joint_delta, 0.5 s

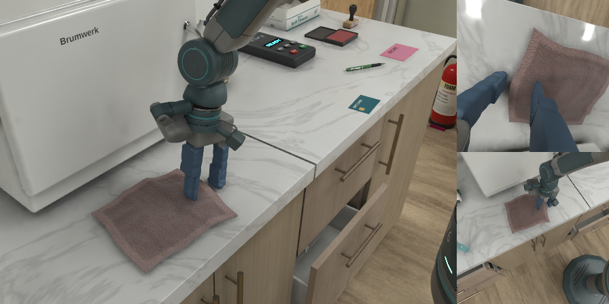R joints 2 46 99 18 32 16, 626 24 17, 9 16 -98, 53 83 18, 47. Torso joints 277. Camera 390 641 557, 22 -79 -57, -96 -26 0

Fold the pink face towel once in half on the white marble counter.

R504504500517499481493
